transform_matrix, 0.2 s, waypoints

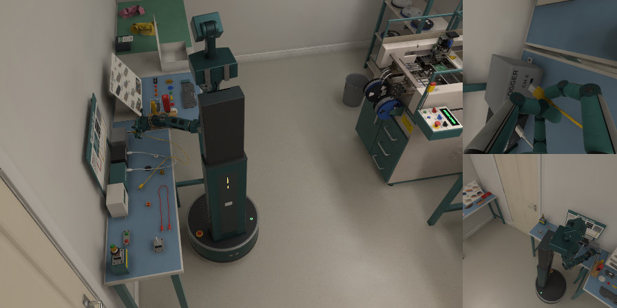R 353 448 929, 26 63 -73, -29 -67 -69, 23, tips 0 24 112, 15 9 135, -16 9 136. Base. Camera -1414 346 2606, 63 -19 -75, -30 -95 -1
matrix: 0.921 -0.288 0.264 0.353 -0.390 -0.669 0.633 0.448 -0.005 -0.686 -0.728 0.929; gripper: 0.023; thumb: 0.000 0.024 0.112; index: 0.015 0.009 0.135; middle: -0.016 0.009 0.136
base: 0.000 0.000 0.000

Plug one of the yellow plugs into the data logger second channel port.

matrix: 0.970 -0.193 0.145 0.353 -0.242 -0.773 0.587 0.445 -0.002 -0.605 -0.797 0.913; gripper: 0.020; index: -0.015 -0.005 0.099; middle: 0.016 -0.006 0.098
